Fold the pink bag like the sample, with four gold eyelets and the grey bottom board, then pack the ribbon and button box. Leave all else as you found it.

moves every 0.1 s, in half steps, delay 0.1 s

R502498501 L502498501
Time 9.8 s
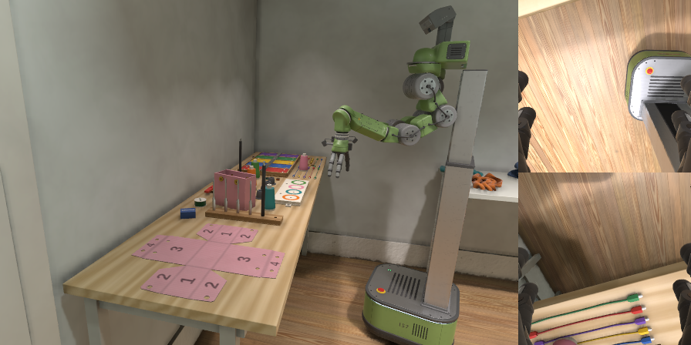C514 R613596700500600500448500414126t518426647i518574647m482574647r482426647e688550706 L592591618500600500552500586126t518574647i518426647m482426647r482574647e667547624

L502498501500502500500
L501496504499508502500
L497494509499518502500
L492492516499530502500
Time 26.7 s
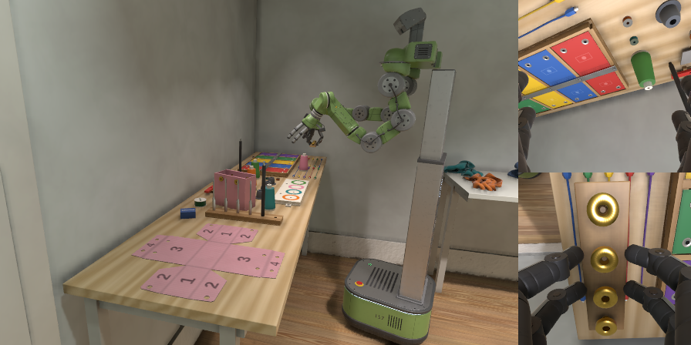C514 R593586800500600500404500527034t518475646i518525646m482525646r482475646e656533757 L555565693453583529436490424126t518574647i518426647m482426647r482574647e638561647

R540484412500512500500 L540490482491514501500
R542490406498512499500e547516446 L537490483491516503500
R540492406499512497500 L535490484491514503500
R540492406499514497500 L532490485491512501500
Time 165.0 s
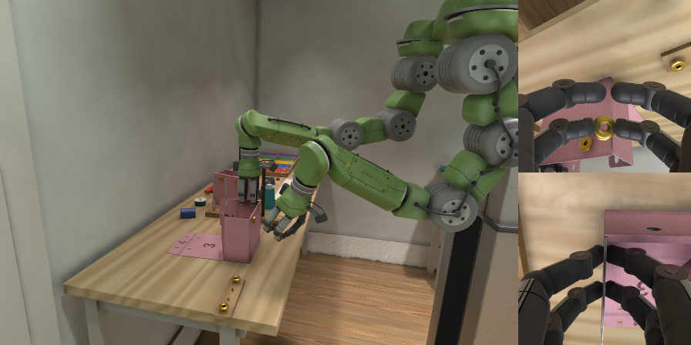C514 R492591506500600501487500401000t519495646i518507646m482505646r482493646e569535516 L514593453467590529436502424003t518512628i518493627m482485631r482516631e607562426

L503498543523478508500
L505500544523478506500
L505498544525478506500
L505500544525478508500
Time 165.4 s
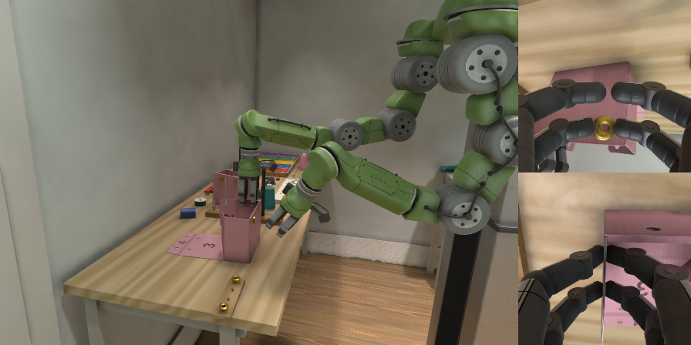C514 R493591506500600500487500401000t519495646i518507646m482505646r482493646e569535516 L515593463459583538449513415003t518512628i518493627m482485631r482516631e613563425

L506500544525478508500
L506500544523480508500
L505500544523478508500
Rr500527484 L503500543523478506500
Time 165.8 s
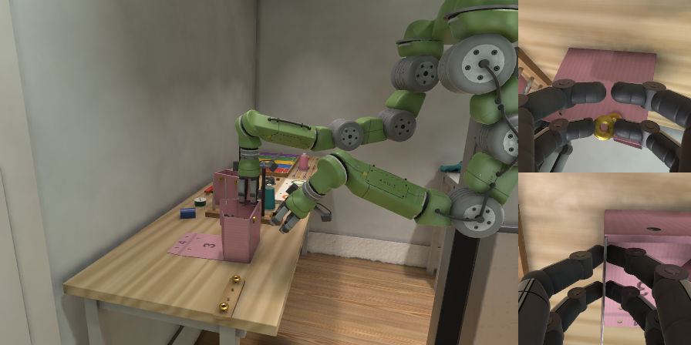C514 R493591506500600500487500401000t519495646i518507646m482505646r482493646e569535516 L515593472448573544462526411003t518512628i518493627m482485631r482516631e620564422

L505500544525478506500
L505500544525478508500
L506500544523478508500
L506500546523478506500
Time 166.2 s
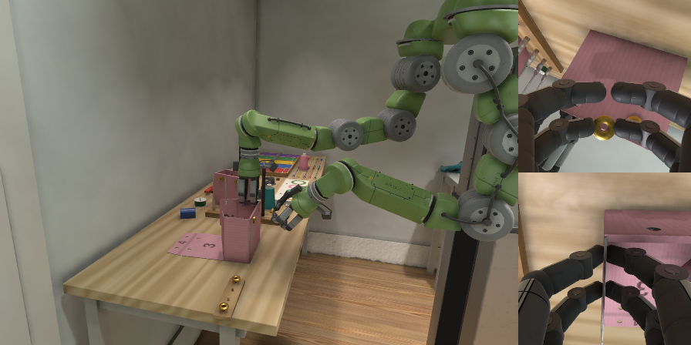C514 R493591506500600500487500401000t519495646i518507646m482505646r482493646e569535516 L515593481438563546475540412003t518512628i518493627m482485631r482516631e623564419

L504500546523478506500
Rt499524485 L505500544523478508500
L505500535519484506500
L503498518511492504500
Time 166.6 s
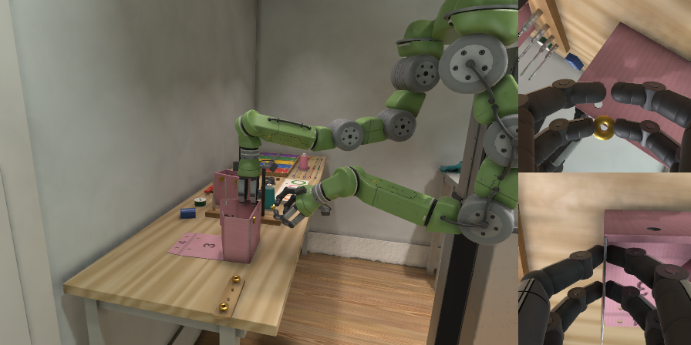C514 R492591506500600500487500401000t519495646i518507646m482505646r482493646e569535516 L516593491428552545487554417003t518512628i518493627m482485631r482516631e622565415

L501498504
hold
hold
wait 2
L503500499
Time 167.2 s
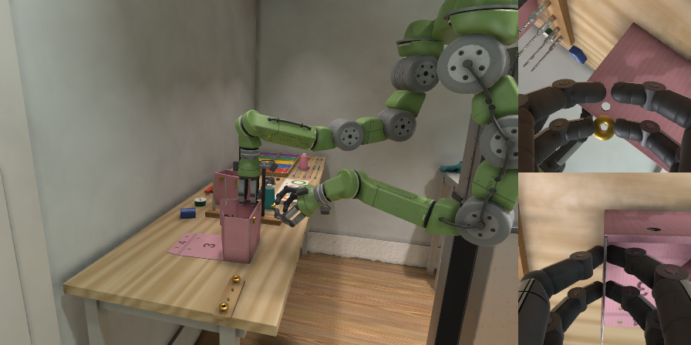C514 R493591506500600500487500401000t518495646i518507646m482505646r482493646e569535516 L516593493425549545489558419003t518512628i518493627m482485631r482516631e621565415

hold
hold
hold
L487508506499502496500
L475516513498506493500
